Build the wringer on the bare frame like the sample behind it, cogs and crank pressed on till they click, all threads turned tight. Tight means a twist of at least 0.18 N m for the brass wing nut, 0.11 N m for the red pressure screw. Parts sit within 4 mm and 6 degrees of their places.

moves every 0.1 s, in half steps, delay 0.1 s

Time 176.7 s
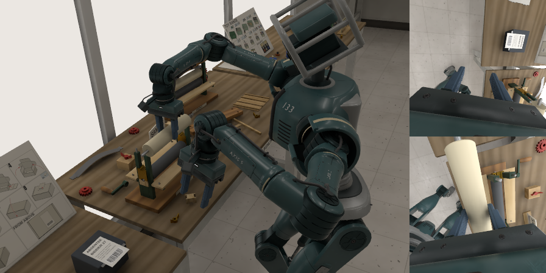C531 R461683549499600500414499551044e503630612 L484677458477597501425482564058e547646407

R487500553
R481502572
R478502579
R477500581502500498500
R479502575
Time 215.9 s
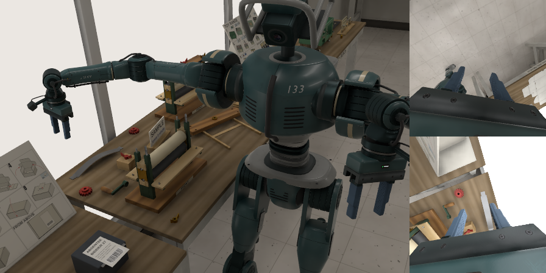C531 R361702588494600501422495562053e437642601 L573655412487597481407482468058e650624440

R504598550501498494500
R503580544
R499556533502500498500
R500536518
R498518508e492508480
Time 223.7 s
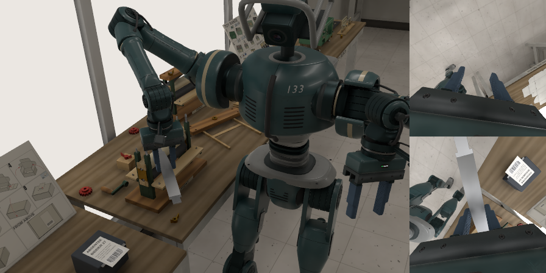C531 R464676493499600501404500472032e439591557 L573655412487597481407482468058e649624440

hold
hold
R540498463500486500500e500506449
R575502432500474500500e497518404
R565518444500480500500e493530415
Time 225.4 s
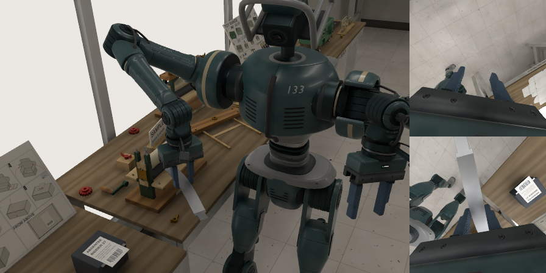C531 R477682482500600501409500459032e437597539 L573655412487597481407482468058e649624440

hold
hold
B500501497
B499502488
B498504475
B498507462
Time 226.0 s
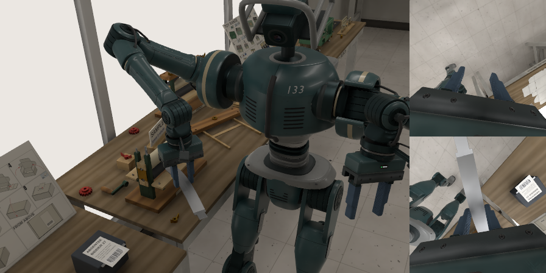C531 R476682484500600501408500461032e438597544 L571655412487597481406482470058e647624437

B498509451
B497511442
B496512435
B496513429
B496513425
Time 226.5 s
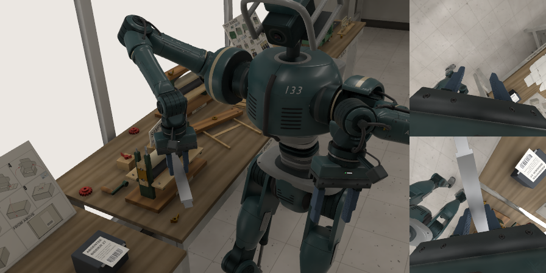C531 R472682501500600501402500481032e448597569 L549655410483597484402482491058e627624417

B496514425
B497514427
R500498500 B497513430
B497511437
B497510445
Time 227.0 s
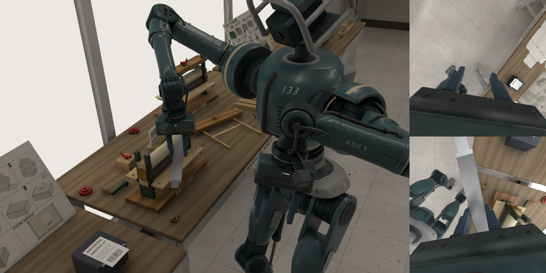C531 R472682523500600501400500509032e467597594 L521655414480597490403482518058e599624400

B497508455
B498506467
B499504479
B500501491
B500499492
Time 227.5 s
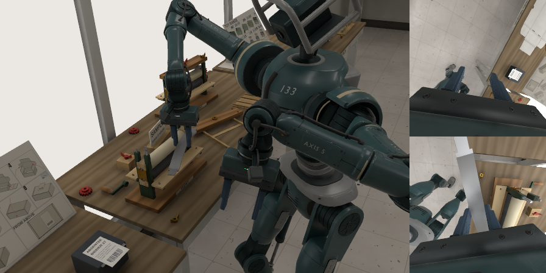C531 R474682534500600501402500522032e477597603 L509655419478597492407482531058e586624395

B501499483
B502499469
B503499457
B503498446
B503497437
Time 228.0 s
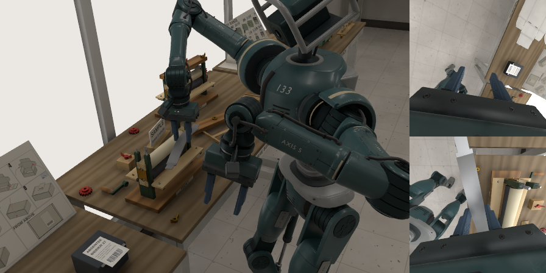C531 R474682542500600501405500530032e483597611 L498655425478597494410481539058e574624395

B504497431
B504497427
B504497424
B504497426
B504497428
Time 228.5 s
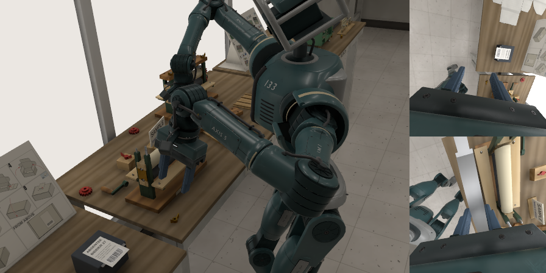C531 R479682571500600500418500557032e510597636 L468655452477597501425482563058e528624402

B504497434
B504498441
B503498449
B502499461
B501499473
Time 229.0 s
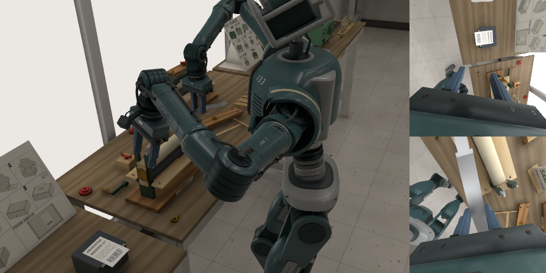C531 R489682592500600500433500574032e532597647 L451655478478597506441482579058e499624415

B501499486
hold
hold
hold
hold
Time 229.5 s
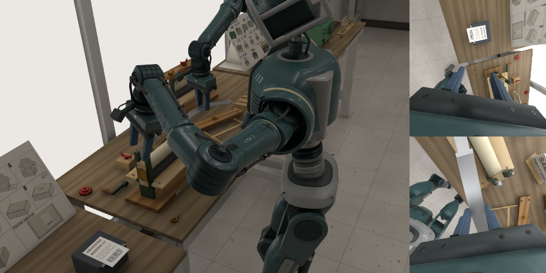C531 R491682595500600500436500576032e535597648 L449655483478597507444482581058e497624417

hold
hold
R500478500
R500458500
R500452500
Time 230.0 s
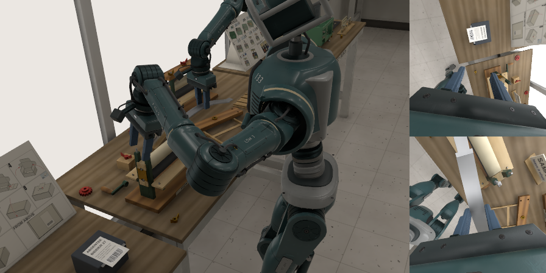C531 R491678595500600501436500576032e537596648 L449655483478597507444482581058e497624417

R500460500
R500474500
R500486500
R500494500
hold
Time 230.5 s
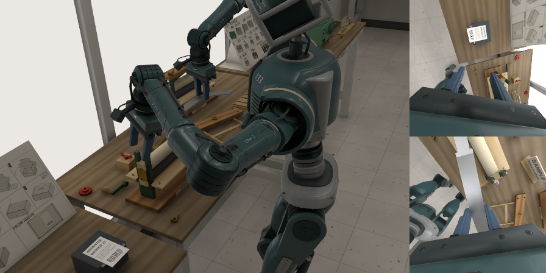C531 R491672595500600501436500577032e539594648 L449655483478597507444482581058e497624417

hold
R506498522500500502500
R511498547501500504500
R517500575503500507500e562532547
R521500596503500507500
R523498607503500507500
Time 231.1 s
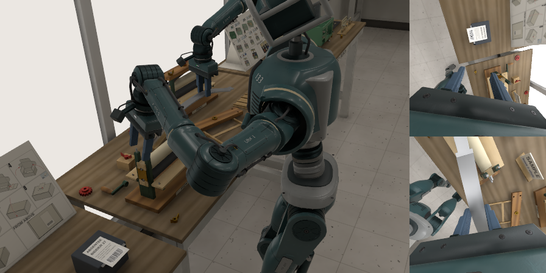C531 R493672608496600502436496577032e552600658 L449655483478597507444481581058e497624417

R523498609504500509500
R524498611504500509500
R525498609504500509500e586586530
R523498607502500509500
R520498600502498509500
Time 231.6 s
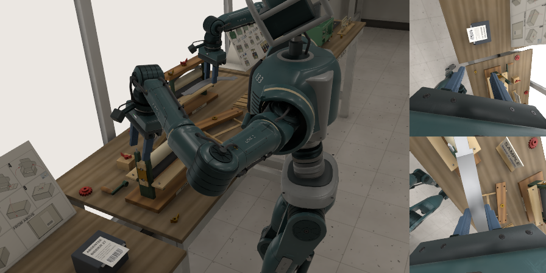C531 R500672638488599504437489577032e577622667 L449655483478597507444482581058e497624417

R515498575
R510498551504500503500
R504498529
R501498515
hold
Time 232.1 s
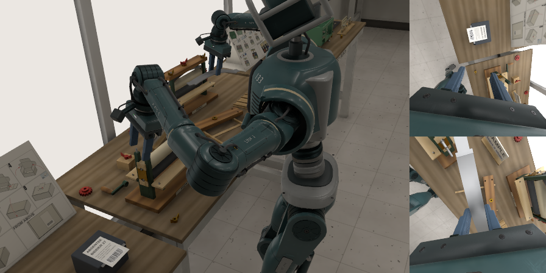C531 R503672654485599506437486576032e583631668 L449655483478597507444482581058e497624417

R500496500500500502500
hold
R500498500
hold
B497505500
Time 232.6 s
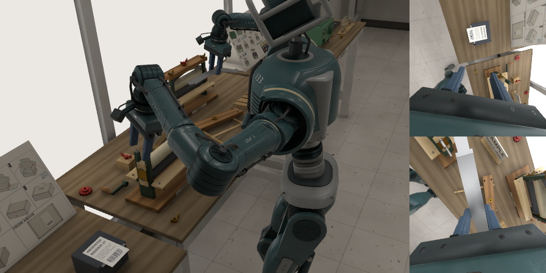C531 R503671654484599506437485576032e584632668 L449655483478597507444482581058e497624417

B492513499
B487521499
R503494495502500500500 B484526499
B483527498
B485523498
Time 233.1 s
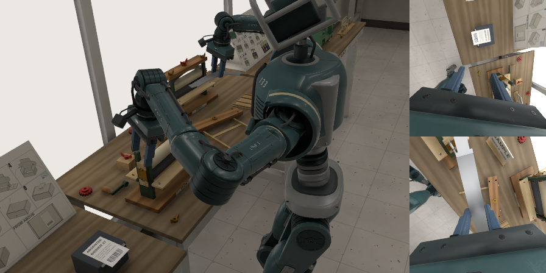C531 R506671643484599506437485576032e588632655 L452655472478597507445482581058e500624405

B489516499
B495508500
hold
hold
hold
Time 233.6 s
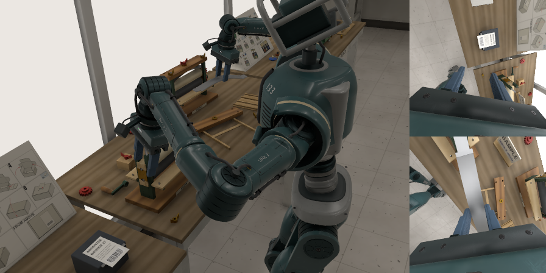C531 R509671637484598506437485576032e590632650 L454655466478597507445481581058e501624400

R500498498
hold
hold
hold
B498499503
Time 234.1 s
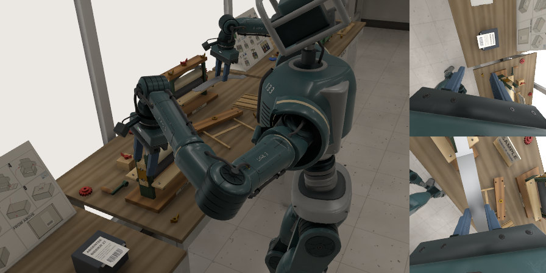C531 R509672637484599506437485576032e590632650 L454655466478597507445482581058e501624400

B489494515
B476486532
B465478548
B459474557
B457473559
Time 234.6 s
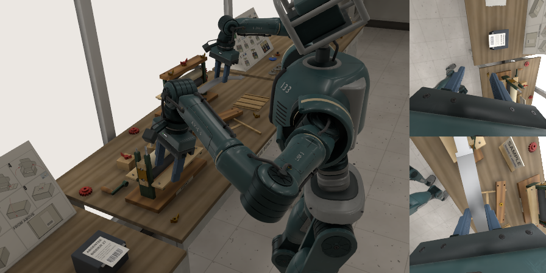C531 R509671632483599504428485567032e587631656 L477655456477597504434481573058e532624396

B461475554
B470481541
B483490524
hold
hold
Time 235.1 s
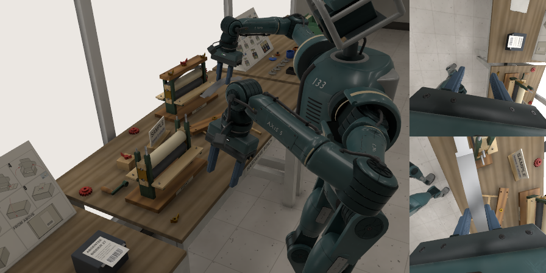C531 R510671628483598502419485557032e584632662 L502654449476597501426481564058e564624397

hold
hold
hold
hold
hold
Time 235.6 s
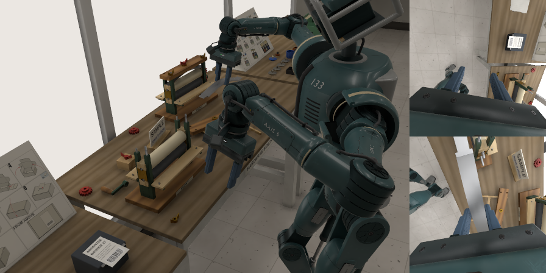C531 R509672628483598502420485558032e584632661 L500655449477597501426482564058e563624397

B500499500
B500494500
B500486500
B499479500
B499473500
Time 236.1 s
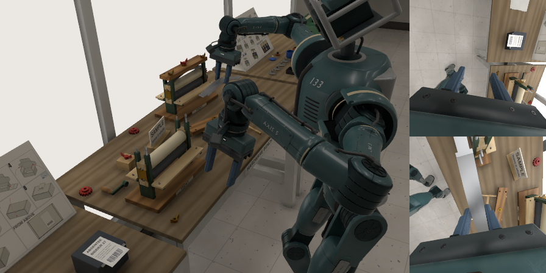C531 R509671633483599502420485558032e584632666 L500655454477597502426481564058e563624402

B499469500
B500468500
B500469500
B499471500
B499475500
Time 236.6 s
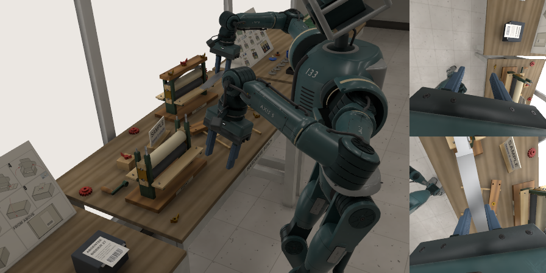C531 R510672650483599502420485558032e585632683 L501655471477597501426482564058e564624419

B500480500
B500487500
hold
hold
hold
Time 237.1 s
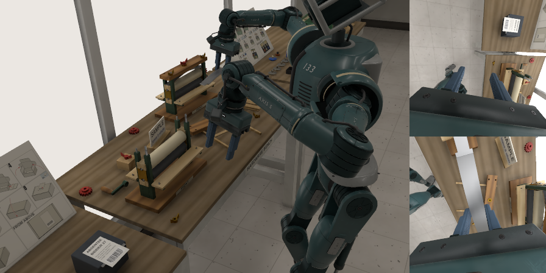C531 R510672656483598502420485558032e585632689 L501655477477597501426482564058e564624425

hold
hold
hold
hold
hold
B502502497
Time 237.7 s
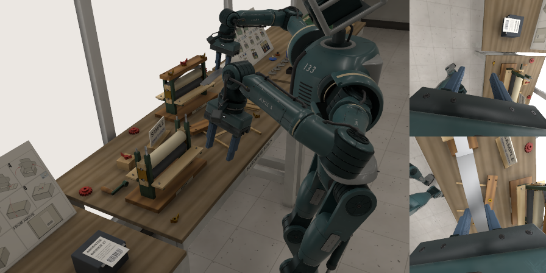C531 R510672656483598502420485558032e585632689 L501655477477597501426482564058e564624425

B504507491
B508512484
B511517478
B515521472
B517525466
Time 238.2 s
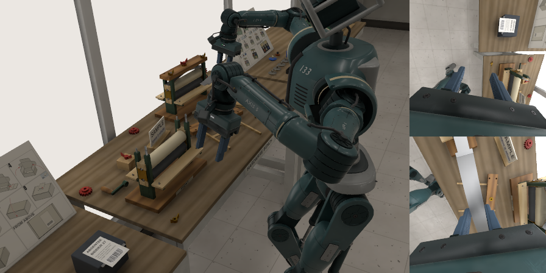C531 R512672655483598503424485563032e589632683 L491655477477597503430482569058e550624421

B520528461
B522531458
B524533455
B524534453
B525534452
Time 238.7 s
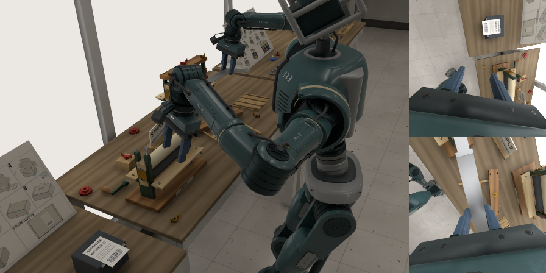C531 R516672652484598506435485575032e597632667 L466655479478597507443482580058e515624415

B525534452
B525535451
B524534453
B522531457
B520528461
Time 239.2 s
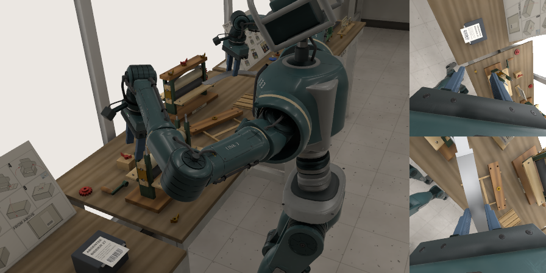C531 R521671648485598509450485585032e603632648 L441655487480597511458482589058e477624415

B518524466
B515521471
B512517477
B508513483
B505508489
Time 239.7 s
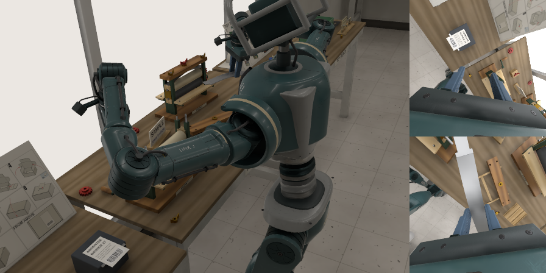C531 R522672645486599510459485590032e604632637 L426655494481597512467482593058e455624418

hold
hold
hold
hold
hold
